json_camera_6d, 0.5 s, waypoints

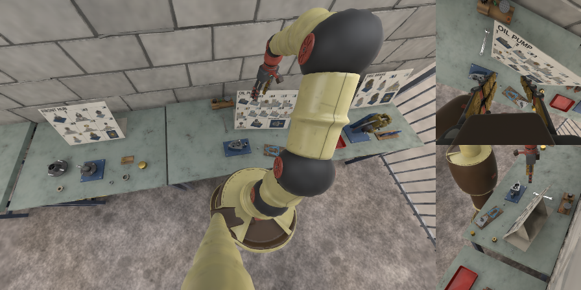R 243 -295 842, 1 39 92, 83 -52 21, 61. Base. Camera 1027, 0 -38 -93
{"arm": {"position": [0.243, -0.295, 0.842], "rotation": [-0.560, -0.761, 0.328, 0.828, -0.520, 0.208], "gripper": 0.061}, "base": [0.000, 0.000, 0.000]}

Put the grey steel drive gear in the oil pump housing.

{"arm": {"position": [0.085, -0.379, 0.921], "rotation": [-0.756, -0.605, 0.252, 0.655, -0.701, 0.282], "gripper": 0.050}, "base": [0.000, 0.000, 0.000]}
